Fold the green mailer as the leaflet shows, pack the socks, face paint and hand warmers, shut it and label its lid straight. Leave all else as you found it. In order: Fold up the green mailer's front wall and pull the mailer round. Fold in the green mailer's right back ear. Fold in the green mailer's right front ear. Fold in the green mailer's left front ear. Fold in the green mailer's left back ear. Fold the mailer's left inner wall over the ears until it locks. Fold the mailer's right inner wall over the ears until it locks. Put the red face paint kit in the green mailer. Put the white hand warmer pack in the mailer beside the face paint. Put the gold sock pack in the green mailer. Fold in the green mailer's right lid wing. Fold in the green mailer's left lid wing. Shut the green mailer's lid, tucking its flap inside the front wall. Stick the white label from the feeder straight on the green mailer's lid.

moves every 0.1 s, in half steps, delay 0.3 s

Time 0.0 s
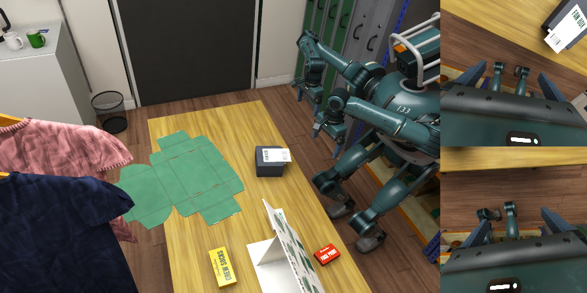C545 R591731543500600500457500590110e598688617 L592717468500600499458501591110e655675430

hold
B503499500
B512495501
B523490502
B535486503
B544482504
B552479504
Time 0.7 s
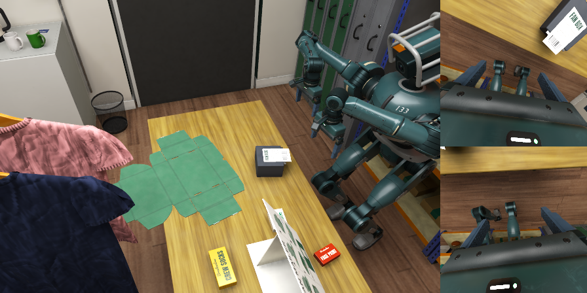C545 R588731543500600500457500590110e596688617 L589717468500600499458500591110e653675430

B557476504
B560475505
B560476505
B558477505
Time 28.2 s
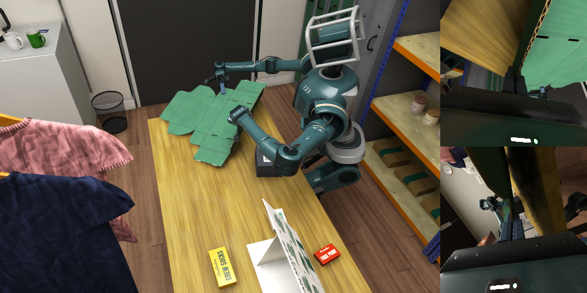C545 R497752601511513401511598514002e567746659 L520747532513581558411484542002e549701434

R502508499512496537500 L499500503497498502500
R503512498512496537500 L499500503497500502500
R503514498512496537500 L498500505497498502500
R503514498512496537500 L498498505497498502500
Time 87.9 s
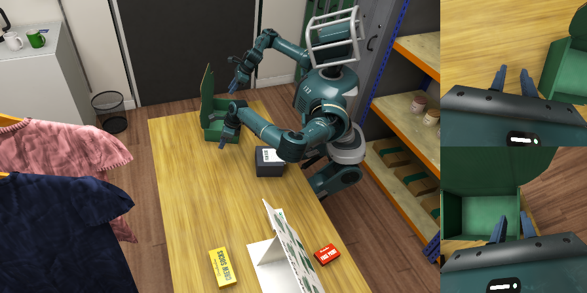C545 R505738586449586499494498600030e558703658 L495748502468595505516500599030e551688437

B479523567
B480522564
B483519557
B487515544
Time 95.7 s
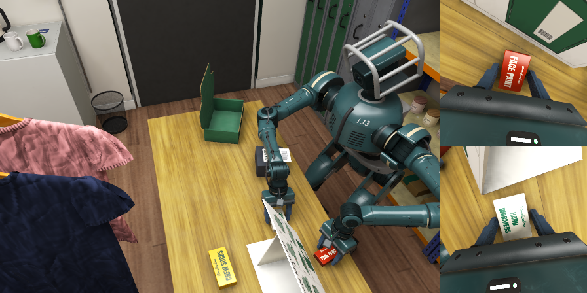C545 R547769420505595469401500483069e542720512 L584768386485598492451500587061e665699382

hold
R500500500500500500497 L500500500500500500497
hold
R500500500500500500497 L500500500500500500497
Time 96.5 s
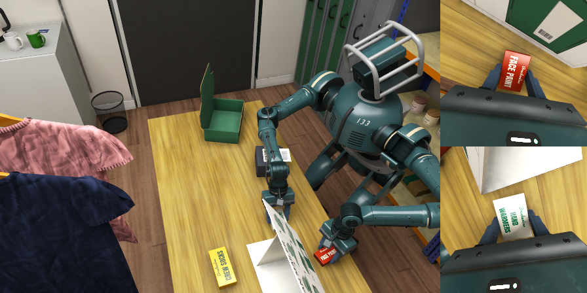C545 R547769420505595469401500483058e542720512 L584768386485598492451500587049e665699382

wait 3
R500492500 L500492500
R501482502 L501480502
R498466513500506500500 L505462509e509482504
R494456526500512500500e482468524 L511446519
R488452548500520500500e471468546 L518434536
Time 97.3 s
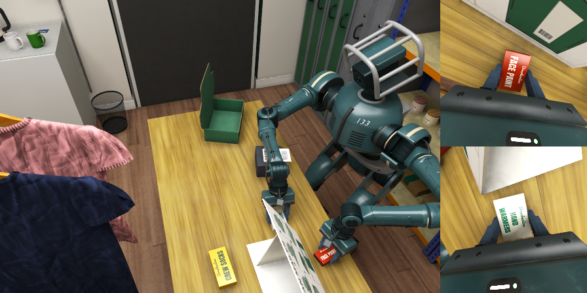C545 R547768420505595469401500483057e542720512 L584768386485599492451500587048e665699382

R485454566500526500500 L525430548
R482456577500530500500 L529426555500498500500
R482460582500532500500 L532428556
R482460582500534500500 L531432554
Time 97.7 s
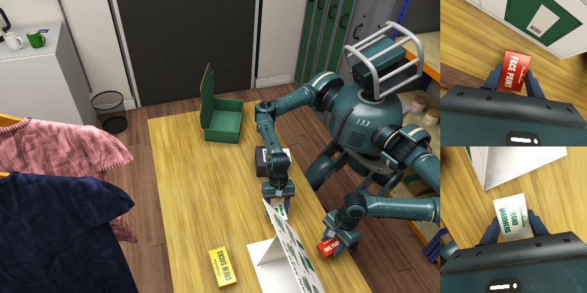C545 R546760426503595469400500491057e539715518 L587758390485598492451500587048e668695383

R481460584500534500500 L527438551
R481460584502534499500e484474573 L520454539502498499500
R481460584502534499500e488472571 L512470525e506484506
R480460583500534500500e492476571 L506486510
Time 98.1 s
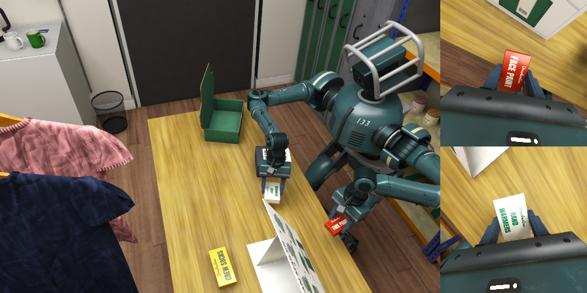C545 R542752443495595469401500514057e532711533 L593743402485598491451500587048e673691384

R480460583500534500500e496482569 L502494503
R483462579500532500500e500482564
R485464571502528499500e502484556
R487474554502522499500e503486542
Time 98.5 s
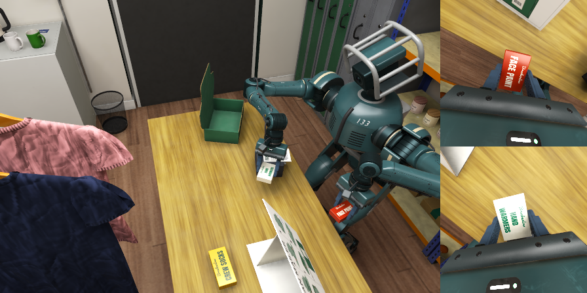C545 R538743461488595471408500539057e529706549 L596735408485598491450500587048e674688385

R492484534500514500500
R495492516500506500500
R498494505500502500500
R500498500
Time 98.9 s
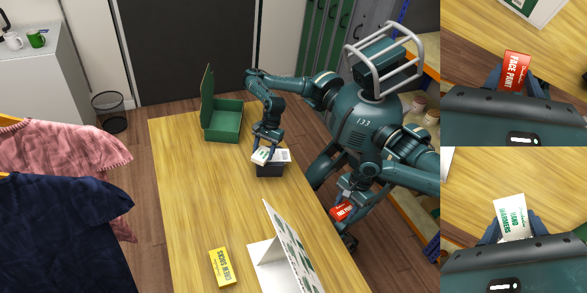C545 R535736475482595474418500557057e530703561 L596735408485599491450500587048e674688385

hold
B500499499
B501496491
B503489475
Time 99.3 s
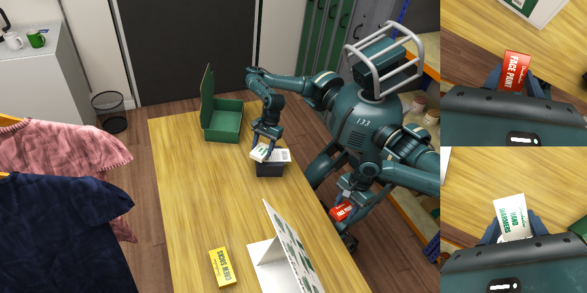C545 R534735477481595475419500559057e530702563 L596735408485599491450500587048e674688385

B505481458
B507475444
B507471436
B507470433
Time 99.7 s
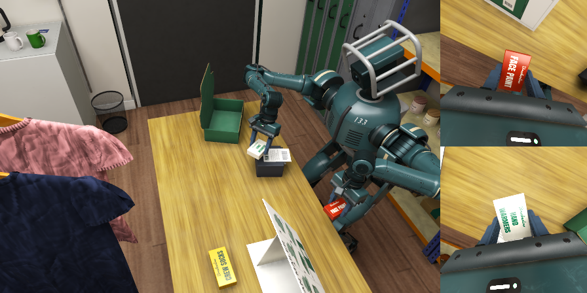C545 R531735484480595476422500563057e530702568 L589735412485599492454500589048e669688386

B507471436
B506474443
B505480455
B503488472
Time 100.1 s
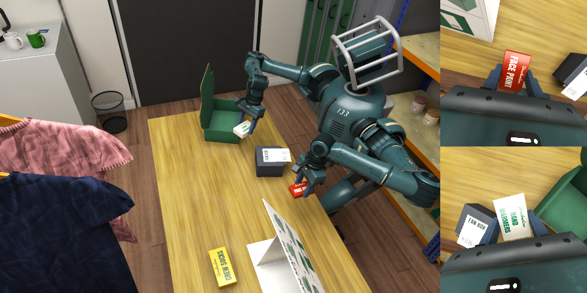C545 R518735517476595480436500577057e534702597 L563735434484599495472500596048e637688393

L501500497501500502500 B502495487
B503496489
B506492476
L499500503 B511485458
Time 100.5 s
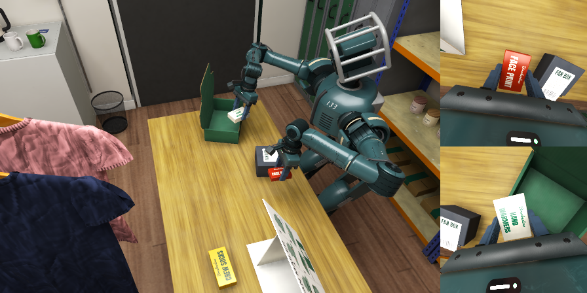C545 R514735537474595483445500583057e540702618 L549735451483599497483500599048e614688402

B515479443
B517475435
B517474432
B516476435
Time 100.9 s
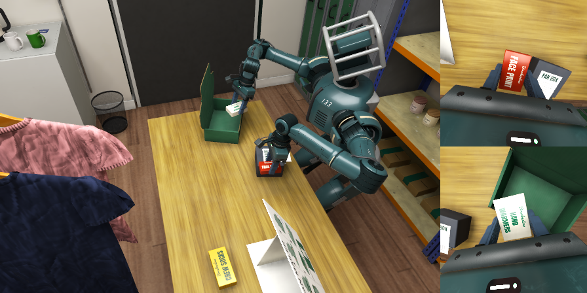C545 R511735551472595486453500588057e543702627 L538735461482598499492500600048e602688406

B514479442
B511483455
B507489471
B503496487
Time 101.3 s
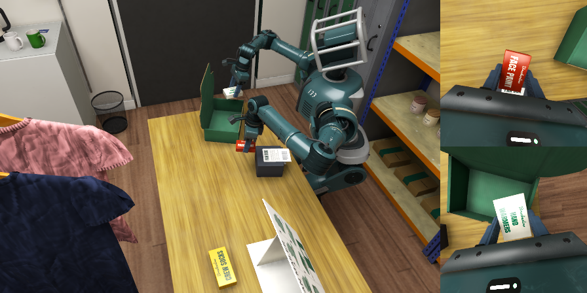C545 R509735584470595491471500596057e555702652 L517735491483598502511500599048e570688424

hold
hold
hold
hold
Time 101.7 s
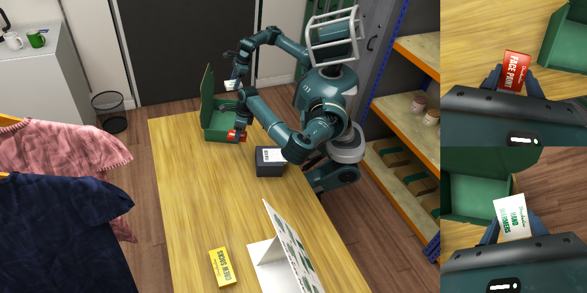C545 R510735596470595493478500598057e563702664 L511735503483598503519500598048e555688435

L495502512
L492506526
L484510548
L478512566
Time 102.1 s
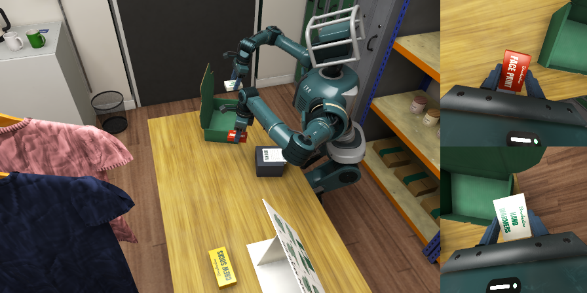C545 R510735596470595493478500597057e562702663 L512735503483598503519500598048e556688435

L472514580500498500500
L471516586e447470576
L470518588e449474580
L467518588e451484583
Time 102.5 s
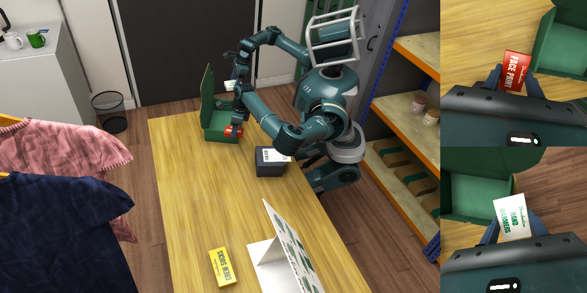C545 R510735596470595493478500597057e562702663 L508738514483599503518500598048e549684442

L467516588e453492584
L469516587501498502500e460498583
L471516583e465500580
L475516574e472504571
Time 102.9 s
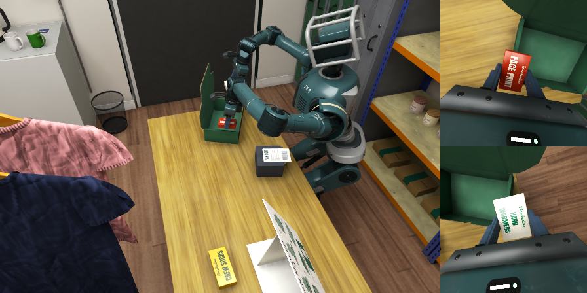C545 R510735596470595493478500597057e562702663 L501742532483599503517500598048e537679459

L482510554e482504554
L488506535
L493502516
hold
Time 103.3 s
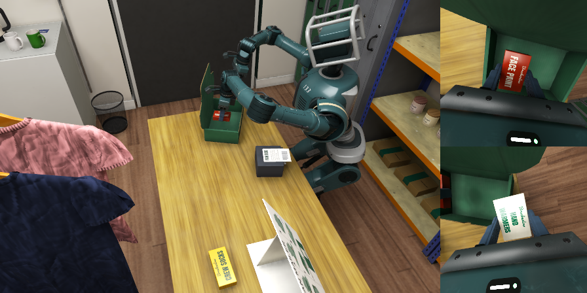C545 R510735596470595493478500597057e562702663 L495745549483599502516500599048e529679476

hold
hold
hold
hold
L501500497
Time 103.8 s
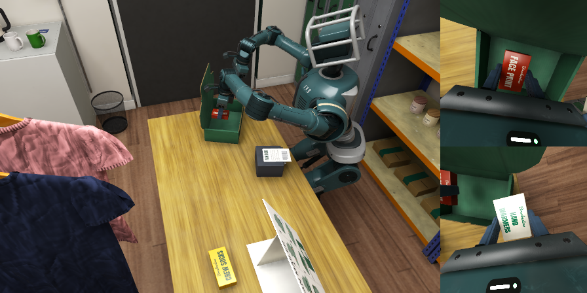C545 R510735596470595493478500597057e562702663 L494745552483598503516500599048e528680481

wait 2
L500498500
hold
L500500500
L500512500
L500528500
L501548502
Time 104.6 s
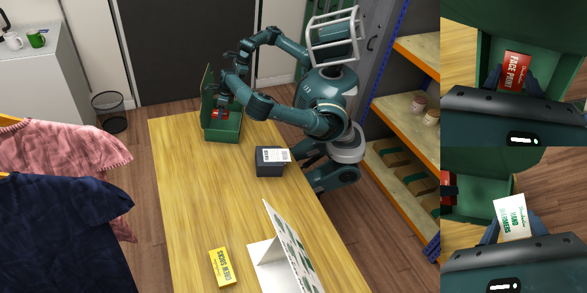C545 R510735596470595493478500597057e562702663 L494745552483598503516500599048e528680481

L501566502
L499572503
L498566501
L500552500
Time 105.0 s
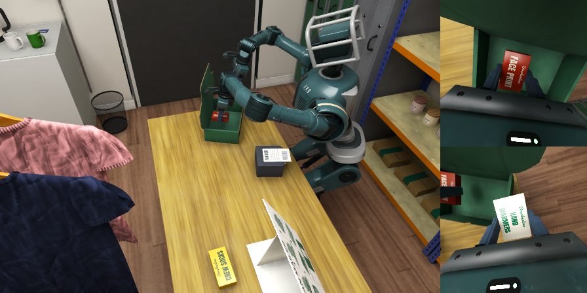C545 R510735596470595493478500597057e562702663 L494751552483598503516500599048e527682481

L500536500e495510507
L500522500
L500512500
L502506499
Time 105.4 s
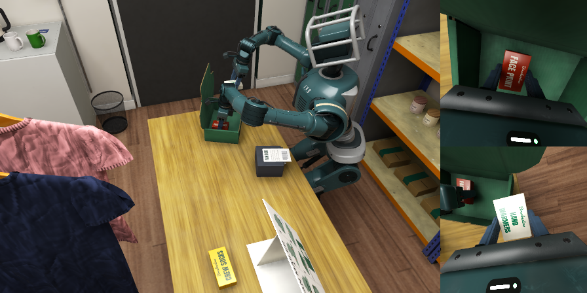C545 R510735596470595493478500597057e562702663 L494765552483598503516500599048e524688482

hold
hold
L500502500500500500513
hold
L500502500
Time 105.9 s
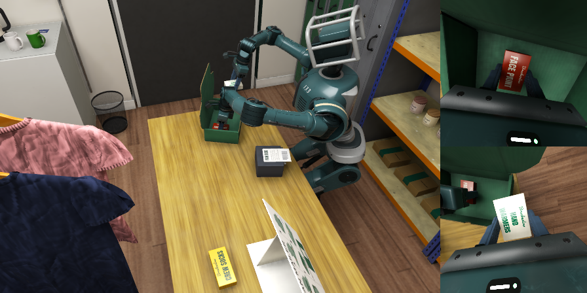C545 R510735596470595493478500597057e562702663 L494768552483598503516500599048e524689483

hold
hold
hold
L500496500
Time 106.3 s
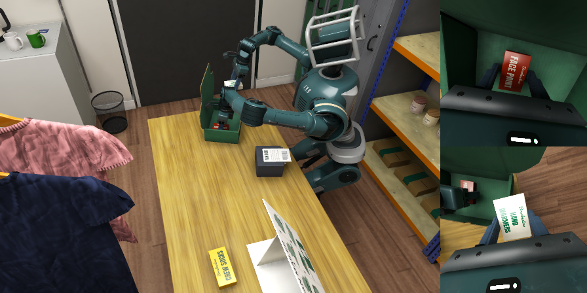C545 R510735596470595493478500597057e562702663 L494768552483598503516500599061e524689483

L500488500
R498500497 L502468499
R496502493500504500500 L504442500
R491508480500510500500 L504422491500498500500
R482514464500516500500 L502416478498494501500
R470520448500522500500 L499422457497486502500
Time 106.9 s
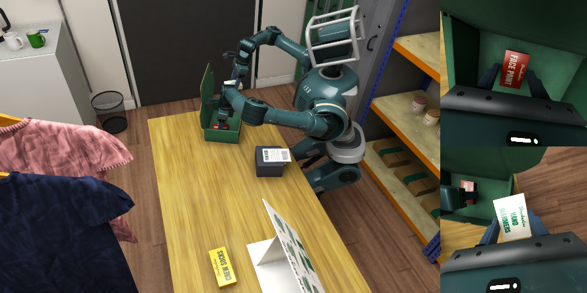C545 R509735595470595493478500598057e562702663 L494764552483598503516500599061e524688483

R463526436500528500500 L496434433495478503500e530464455
R460528430500532500500 L494448412495470503500e535470444
R464528433500532500500 L489458400493468504500e535478441
R469522446498526501500 L489466396493466504500e535488441
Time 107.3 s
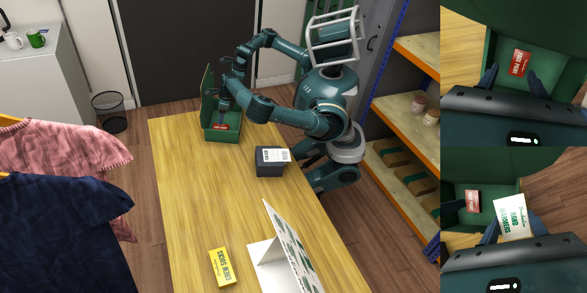C545 R505739587469595497491500600057e556702656 L494747546481598500509502600061e528681478

R478514462499518503500 L489470396493464504500e535492444
R488508479501510502500 L490478393491464505500e534498446
R495502491 L487484392491466505500e532502447
L487490392491466505500e531506450
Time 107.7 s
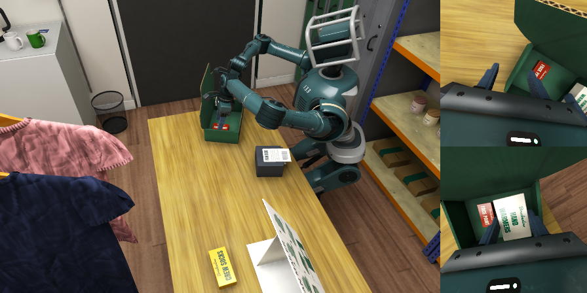C545 R498745574470595504512500599057e547703641 L492738525479597491485506599061e536676465

L489492391491464505500
L489498391491464505500e525526451
L489502391491464505500e522536450
L490506389490464506500e524532457
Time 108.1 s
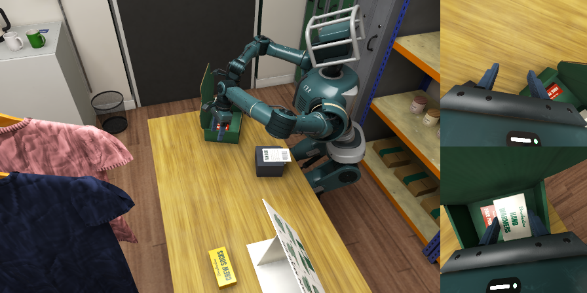C545 R497745572469595505515500599057e545703637 L490735502479596480460510591061e543676453

L491508390490464506500e527524462
L493510391492466507500e526524465
L494512393492466507500e523534464
L496516392491464505500e520542466
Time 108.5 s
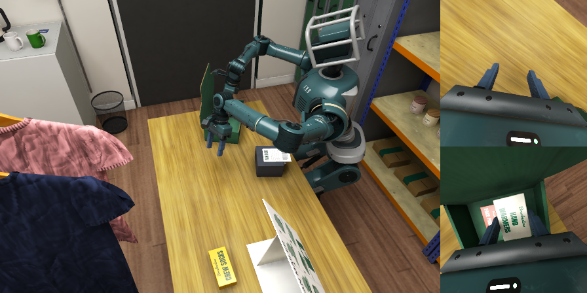C545 R497745572469595505515500599057e545703637 L487736479482594469437513577061e549683443

L497518394491466505500e519534473
L499518393491466508500e521524476
L499516393491466508500e519530477
L502518393492466507500e514534480
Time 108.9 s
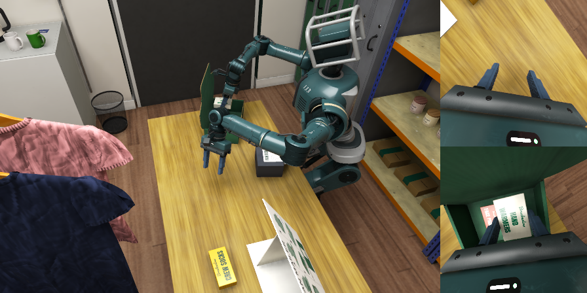C545 R497745572469595505515500599057e545703637 L486739456488591461419514557061e554690435

L504520394492466507500
L507518395491466508500
L510518396492466507500
L511518395492466507500
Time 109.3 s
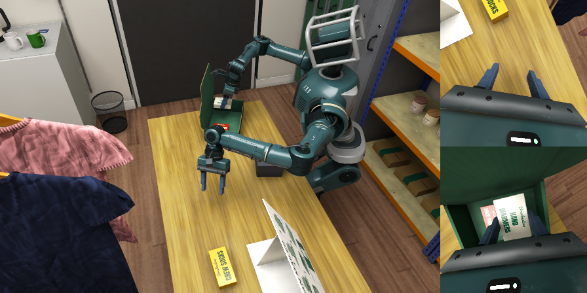C545 R497745572469595505515500599057e545703637 L486743433494588453407512534061e558696431

L514518395492464507500
L515516397491466508500
L517514396491466508500e495518498
L521514399492466507500e489518501
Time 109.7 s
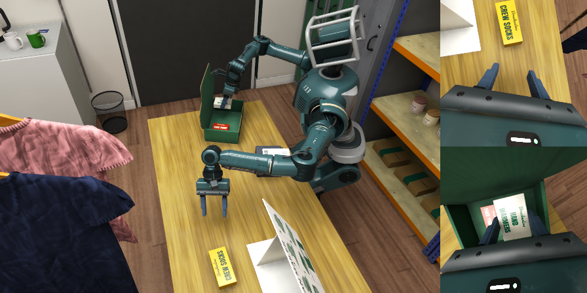C545 R497745572469595505515500599057e545703637 L488746410503586448401508509061e560700428

L522512405492468507500e489514504
L517508421494474506500
L512504445496482505500
L507500468497490502500
